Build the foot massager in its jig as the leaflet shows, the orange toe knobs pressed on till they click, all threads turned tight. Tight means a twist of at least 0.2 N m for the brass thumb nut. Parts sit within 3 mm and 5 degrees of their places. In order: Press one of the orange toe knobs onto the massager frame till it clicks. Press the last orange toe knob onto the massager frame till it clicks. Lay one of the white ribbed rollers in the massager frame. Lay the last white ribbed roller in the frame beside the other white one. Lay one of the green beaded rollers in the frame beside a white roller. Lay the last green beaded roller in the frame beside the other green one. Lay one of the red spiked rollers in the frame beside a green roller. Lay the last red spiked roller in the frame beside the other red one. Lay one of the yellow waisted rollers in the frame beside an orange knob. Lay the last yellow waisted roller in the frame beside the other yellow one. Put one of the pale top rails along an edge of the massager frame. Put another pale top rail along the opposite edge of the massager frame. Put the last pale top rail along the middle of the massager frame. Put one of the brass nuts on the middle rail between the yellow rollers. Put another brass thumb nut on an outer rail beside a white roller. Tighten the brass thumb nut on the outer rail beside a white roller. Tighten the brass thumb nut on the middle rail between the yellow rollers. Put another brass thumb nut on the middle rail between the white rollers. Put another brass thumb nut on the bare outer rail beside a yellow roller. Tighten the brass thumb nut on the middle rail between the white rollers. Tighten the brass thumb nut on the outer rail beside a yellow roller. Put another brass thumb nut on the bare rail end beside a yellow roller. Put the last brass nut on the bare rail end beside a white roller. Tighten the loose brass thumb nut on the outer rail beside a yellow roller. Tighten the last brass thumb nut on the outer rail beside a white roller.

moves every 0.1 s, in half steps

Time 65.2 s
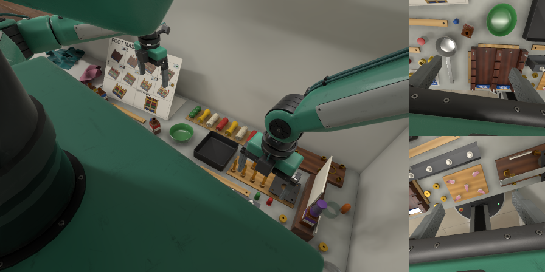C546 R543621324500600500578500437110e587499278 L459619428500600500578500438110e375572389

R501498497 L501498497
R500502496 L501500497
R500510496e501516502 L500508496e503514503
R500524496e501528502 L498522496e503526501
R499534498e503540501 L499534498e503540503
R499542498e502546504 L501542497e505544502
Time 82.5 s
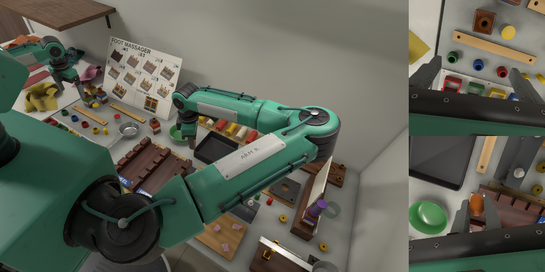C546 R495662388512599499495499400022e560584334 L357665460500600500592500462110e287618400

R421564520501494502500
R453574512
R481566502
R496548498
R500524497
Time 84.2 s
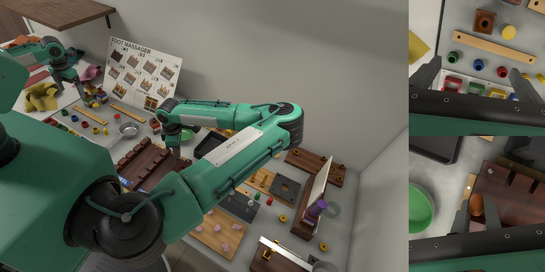C546 R483680392511599499498500400022e553594347 L357665460500600500592500462110e287618400

R496512495
R499512496
R500514497
R502516499
R500518497
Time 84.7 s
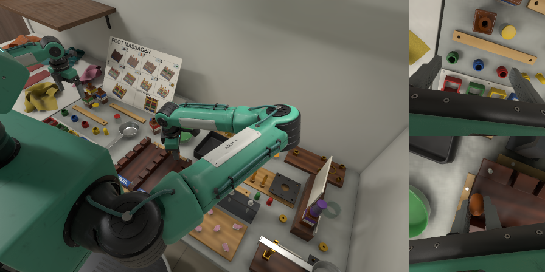C546 R483684391511599499498499400022e552597348 L357665460500600500592500462110e287618400

R500520497e495508507
R502520499
R502518499
R502520499
R502524499
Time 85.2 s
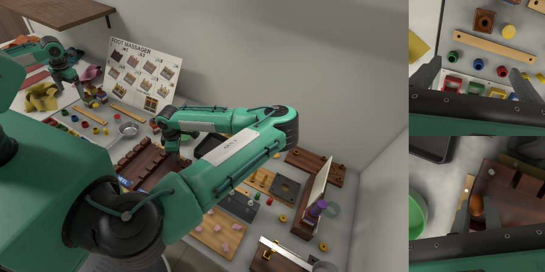C546 R483687391511599500498500400022e552598349 L357665460500600500592500462110e287618400

hold
hold
hold
hold
R502506499
R502496499
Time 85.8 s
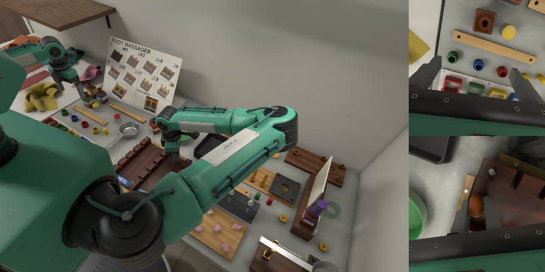C546 R483688391511599500497500400022e552599349 L357665460500600500592500462110e287618400

R502492499
hold
R500490497
hold
hold
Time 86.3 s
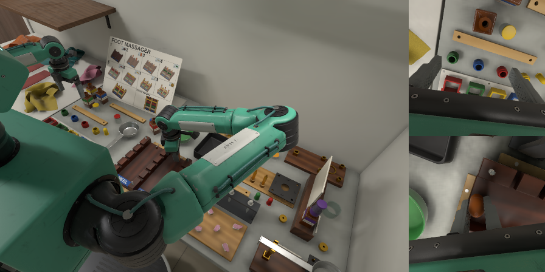C546 R483687392511599500497500400022e552598349 L357665460500600500592500462110e287618400

hold
R500498497498500501512
R500500497
hold
R502494496
R502480496
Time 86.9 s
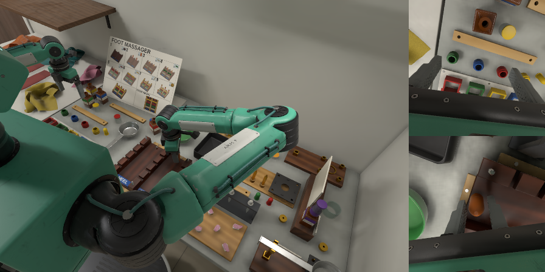C546 R483687392511599499497500400034e552598349 L357665460500600500592500462110e287618400

R500460497
R500426497e501454492
R503396497500498500500
R516394497
R536410500498496501500
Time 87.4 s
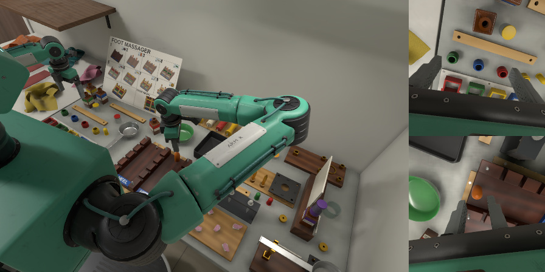C546 R484667392511599500498500400034e554587345 L357665460500600500592500462110e287618400

R574438502500490503500
R612460505500486503500e550492419
R633480506498484504500e551500410
R637490507498482504500e543510416
R637498510500482503500e535520425
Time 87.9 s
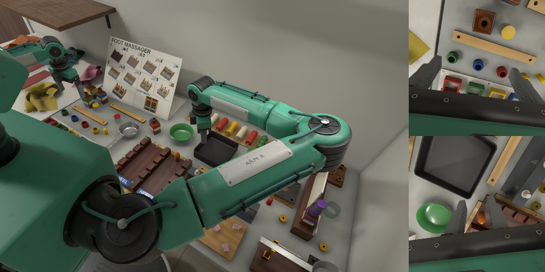C546 R512657393508600499511499401034e566585323 L357665460500600500592500462110e287618400

R632498514500482503503e527516437
R633500518500482503500e519516451
R634498526500482503500e512514470
R633500531500482503500e506512488
R633500537500482503500
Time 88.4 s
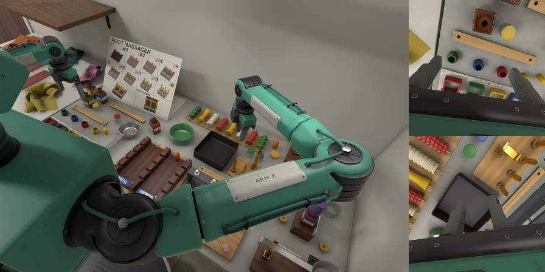C546 R547657399504600500527499404037e571589311 L357665460500600500592500462110e287618400

R628500543500482503500
R624500549501482502500
R621504551501482502500
R617510552501482502500e478512562
R603526548501484502500
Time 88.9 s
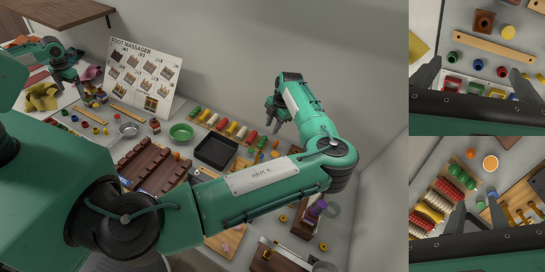C546 R580659411500600499542499409037e569593320 L357665460500600500592500462110e287618400

R588540542503486500500
R554566526
R522582511502496499500
R503574503
R497550500
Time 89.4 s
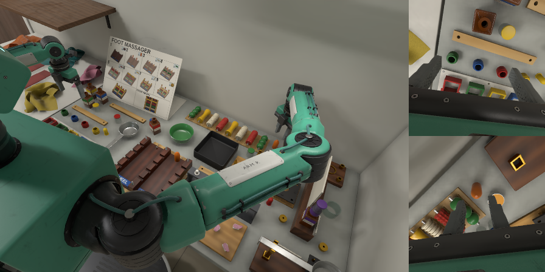C546 R593675417499600500548500412037e565603330 L357665460500600500592500462110e287618400

R497524500
hold
hold
hold
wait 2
R496498498
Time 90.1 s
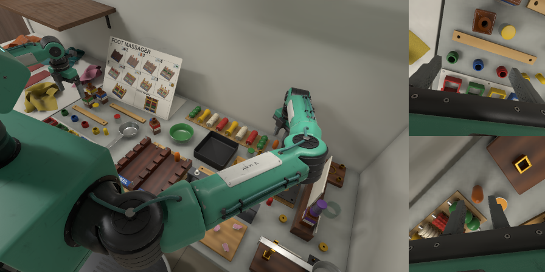C546 R593678418500600500548500412037e564604331 L357665460500600500592500462110e287618400

hold
hold
hold
R499510496
R499522496e494508512
R499540496
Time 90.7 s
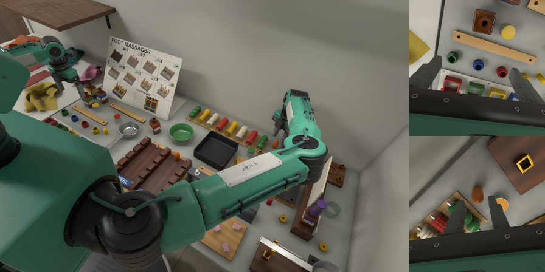C546 R593681417500600500548500412037e564605331 L357665460500600500592500462110e287618400

R499548496
R499546496499500498500
R497532497
R499516498500500500500
R500506497500500500463
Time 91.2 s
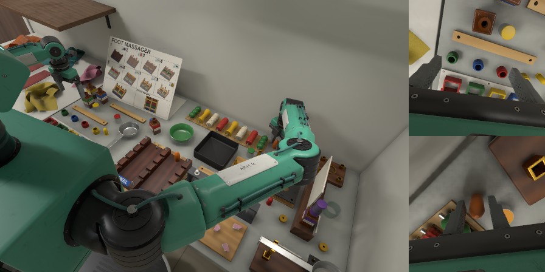C546 R593691417500600500548500412037e563610332 L357665460500600500592500462110e287618400

hold
hold
hold
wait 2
R499482498
R499460498
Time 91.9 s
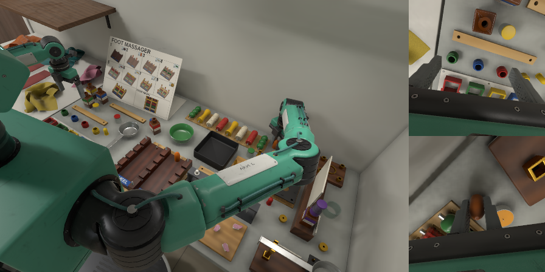C546 R593690417500600500548499412022e563609332 L357665460500600500592500462110e287618400

R500422497e505460496
R500394497
R497380497
R490386498
R461404496
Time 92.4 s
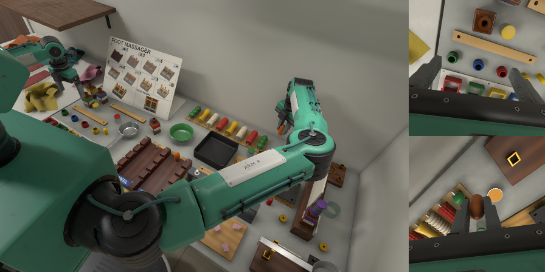C546 R592664417500600500548500412022e565597328 L357665460500600500592500462110e287618400

R426430491e506460479
R393456489e507468477
R373476487e505478483
R365490486e501484492
R362498485e497488503
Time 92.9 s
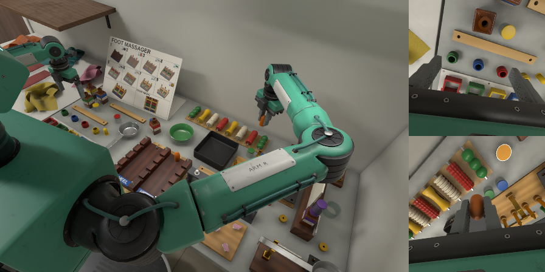C546 R565654415501600500548500412022e567589322 L357665460500600500592500462110e287618400

R362500485e495492509
R363500487e491496520
R361500487e485492530
R362500485e480490539
R362500485e477490544
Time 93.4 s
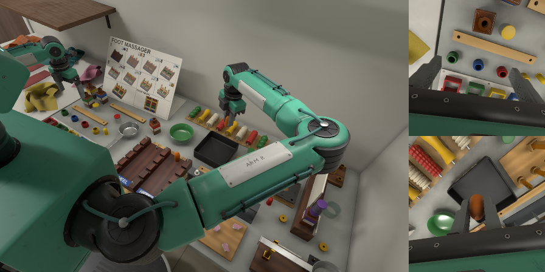C546 R529654412501600500548500412022e565586327 L357665460500600500592500462110e287618400

R363498487e472490551
R362498485e464490560
R365498486e458492565
R365500486e453490566
R368502486498500501500
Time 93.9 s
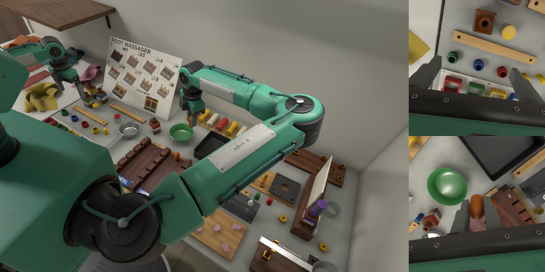C546 R493654409501600500548500412022e555583342 L357665460500600500592500462110e287618400

R371510486
R379524487
R395548487e442518565
R416568488e446528557
R450586492
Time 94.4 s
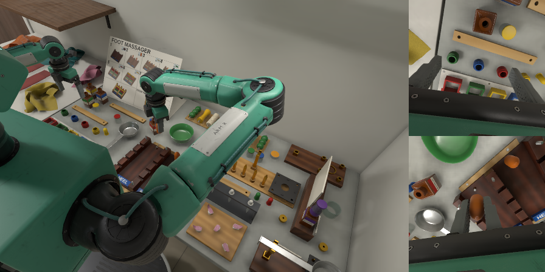C546 R465661406501600499548499412022e539585359 L357665460500600500592500462110e287618400

R476592496
R495574497
R499550496
R500522497
R500506497
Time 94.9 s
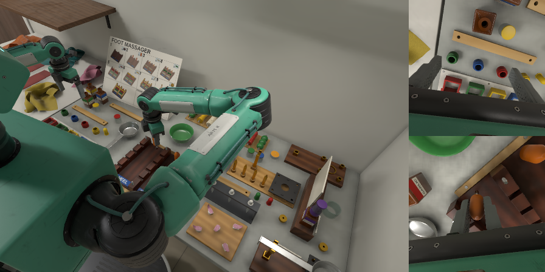C546 R460680406500600499548499412022e537596363 L357665460500600500592500462110e287618400

hold
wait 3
R503498497
hold
hold
hold
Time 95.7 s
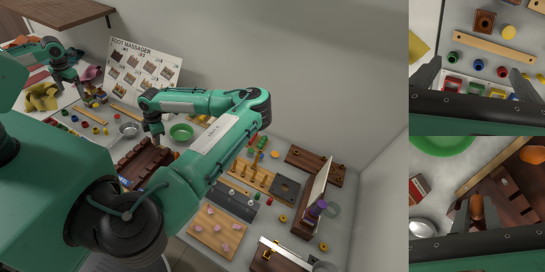C546 R460680406500600499548499412022e537596363 L357665460500600500592500462110e287618400

R500504497
R500512497
R500514497
R502514499
R502514499
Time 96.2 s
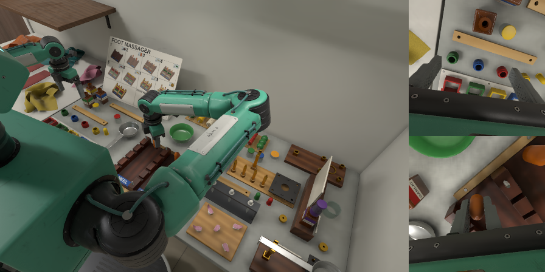C546 R460683406500600499548499412022e537597364 L357665460500600500592500462110e287618400

R502516499
R500518497e494506505
R500520497
R500518497
R503518497
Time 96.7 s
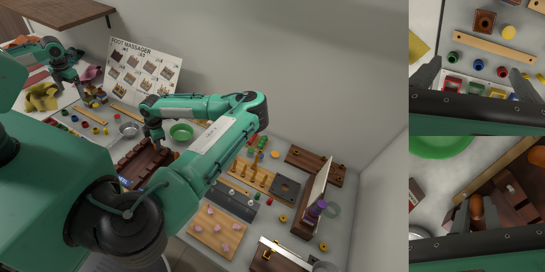C546 R460688406500600500548499412022e536599364 L357665460500600500592500462110e287618400

R500518497
R500524497
hold
hold
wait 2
R502510499
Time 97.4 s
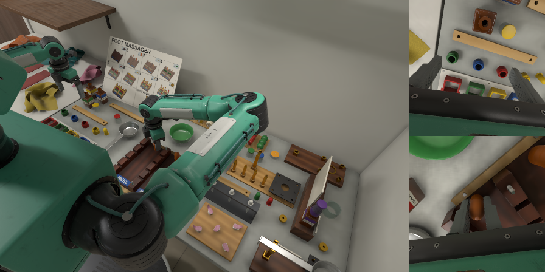C546 R460688406500600500548500412022e536600364 L357665460500600500592500462110e287618400

R503498497
R500494497
R500492497
hold
hold
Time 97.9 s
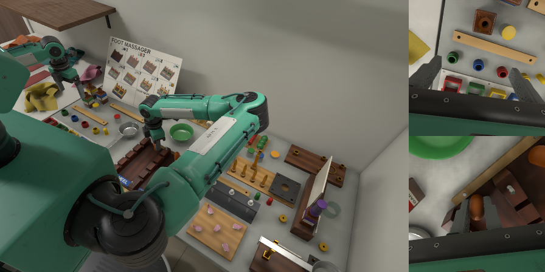C546 R460688406500600500548500412022e536600364 L357665460500600500592500462110e287618400

hold
hold
R502496499498500501512
R502500499
R502500496
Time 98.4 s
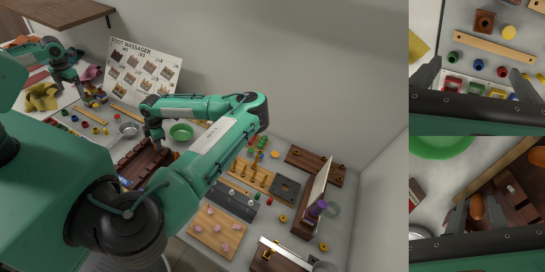C546 R460688406500600500548500412034e536600364 L357665460500600500592500462110e287618400

R502494496
R500480497
R500464497
R500434497e505460493
R504410499e507448489
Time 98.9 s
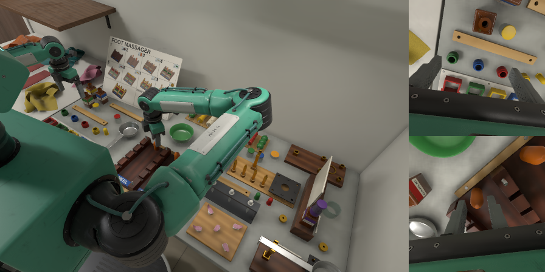C546 R460678406500600499548499412034e537595363 L357665460500600500592500462110e287618400

R512404506500496500500e509446485
R525418515500492500500
R554440541500488500500
R583460564500482500503
R599478574500478500500
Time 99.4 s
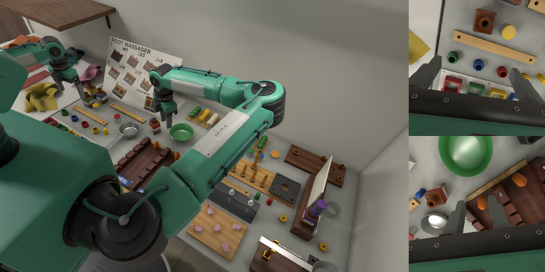C546 R474661416500600499557499418037e542587358 L357665460500600500592500462110e287618400

R602490575500476500500e516508487
R602496575503476500500e509514495
R601498578503474500500e504516499
R601502578502474499500e495522509
R601502578502476499503e487520516
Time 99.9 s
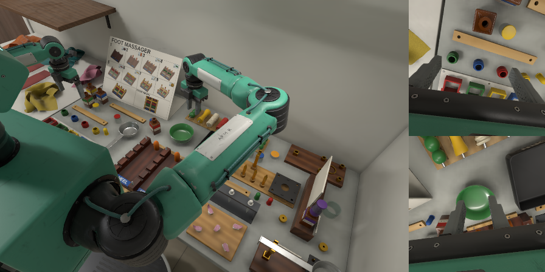C546 R500660437500600499574500433039e544590356 L357665460500600500592500462110e287618400

R600506576502476499500e481524521
R593512571502478499500e473528527
R582530563502480499500e469536528
R567546551503484500500e467542532
R540566530502490499500
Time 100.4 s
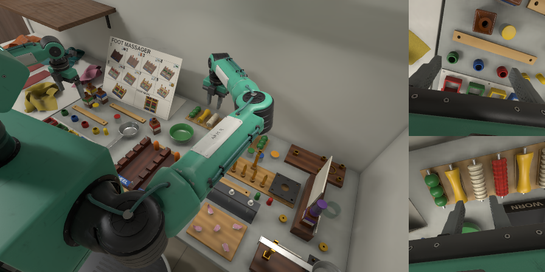C546 R522668454499600499585500447040e538598362 L357665460500600500592500462110e287618400

R514576511
R502568499502498499500
R500548497
R500522497
hold
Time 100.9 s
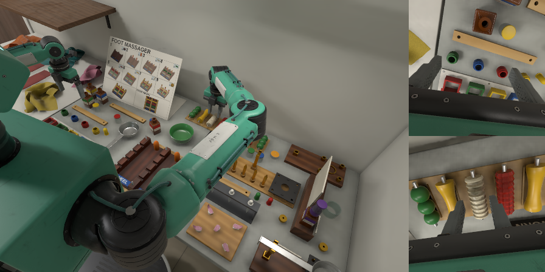C546 R523681454500600500585500448040e536606364 L357665460500600500592500462110e287618400

hold
hold
R498512491
R496528485
R497538487
R499536493e491518505
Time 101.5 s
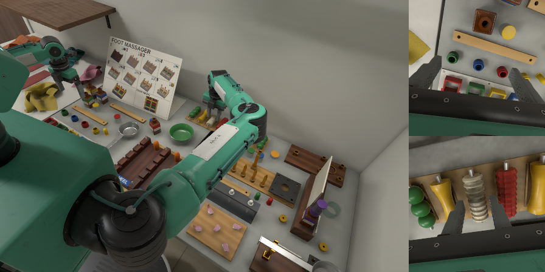C546 R522686453500600500585500448040e537609363 L357665460500600500592500462110e287618400

R499524498
R499510498500500500460
hold
hold
hold
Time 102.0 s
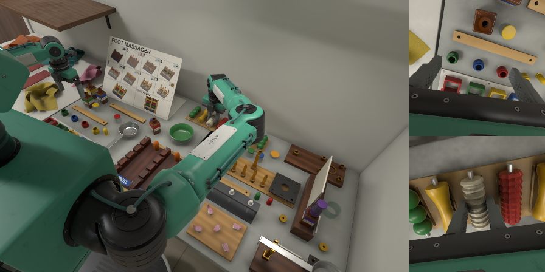C546 R522689453500600500585500448030e536610364 L357665460500600500592500462110e287618400

hold
hold
R502482496
R502460496
R500424497
R497396497e506448498 Le503502503
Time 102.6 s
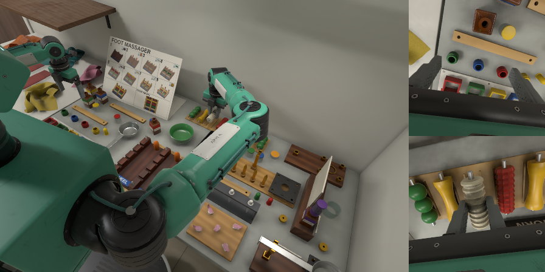C546 R522679453500600500585500448030e538606363 L357665460500600500592500462110e287618400

R498388491500496500500e508444494
R492400481500492500500e513450487
R471424449501478502500e533456468
R451448417503462503500e551466449
R438468391503450503500e558478438
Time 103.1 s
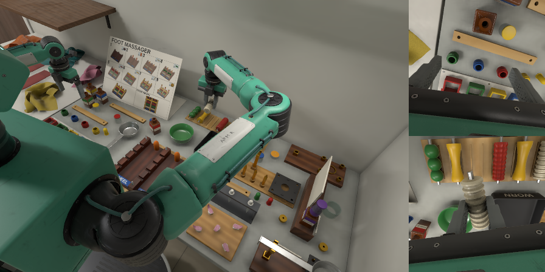C546 R516659443500600501592501462030e546592355 L357665460500600500592500462110e287618400

R433484385501448504500e550486441
R429494383501446504500e543494448
R429500383503446503500e536498453
R427502381503446503500e532500456
R429500383503446503500e524500466
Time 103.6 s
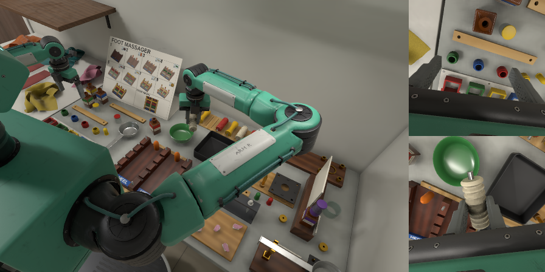C546 R495657411496600503599503514030e558590340 L357665460500600500592500462110e287618400

R429500383503446503500e520498468
R429500383504446502500e517498473
R429500383504446502500e512502483
R429500383504444502500e510502490
R431504386504446502500e503504500
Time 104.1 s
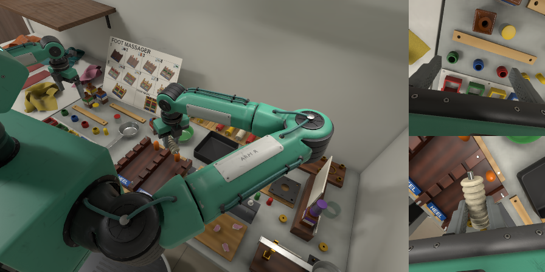C546 R477657381493600505580502560030e561589334 L357665460500600500592500462110e287618400

R432512388504448502500e496506511
R436528395504452502500e486514524
R444546409504458502500
R462568433504470502500
R477582459503482500500
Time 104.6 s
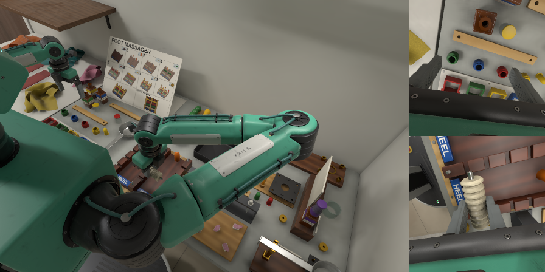C546 R463669359490599506554500584030e558595340 L357665460500600500592500462110e287618400

R490572478
R497548493
R500522497
R500508497
hold
hold
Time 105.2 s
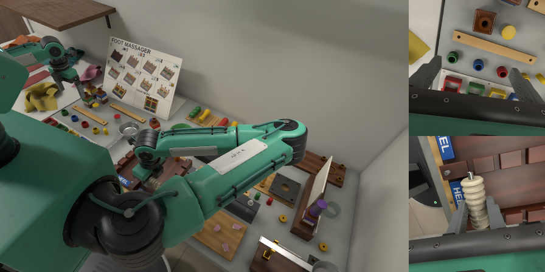C546 R462679357490599506552500585030e557604343 L357665460500600500592500462110e287618400

R502506499500498500500
R502512499
R503514497
R505512496
R503512495
